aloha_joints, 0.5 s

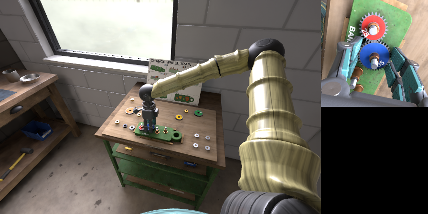R joints 116 52 48 117 95 65 9, 651 -270 55, 0 0 -100, 75 -66 0, 54. Torso joints 676. Base. Head -29 40. Camera 124 -43 675, 67 -38 -64, -49 -87 0
[2.017, 0.914, 0.843, 2.036, 1.658, 1.130, 0.160, 0.48, 0.676, 0.000, 0.000, 0.000, -0.513, 0.695]

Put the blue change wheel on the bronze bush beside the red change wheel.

[2.016, 0.915, 0.842, 2.038, 1.656, 1.129, 0.162, 0.59, 0.676, 0.000, 0.000, 0.000, -0.512, 0.694]
